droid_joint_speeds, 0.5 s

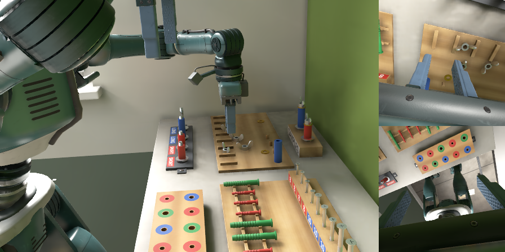R joints 113 20 -68 97 -62 115 -92, 349 -50 1229, 0 0 -100, 0 -100 0, 110. L joints 73 62 -71 112 84 -96 58, 418 285 958, 0 0 -100, -17 98 0, 36. Torso joints 401. Base. Camera 512 -681 1333, -19 92 -36, 98 18 -7

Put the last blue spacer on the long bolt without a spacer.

[0.00, 0.00, 0.00, 0.00, 0.00, 0.00, 0.00, 0.00, 0.09, -0.49, -0.01, -0.89, -0.15, -0.01, -0.42, 0.68, 0.000, 0.000, 0.000, 0.000]
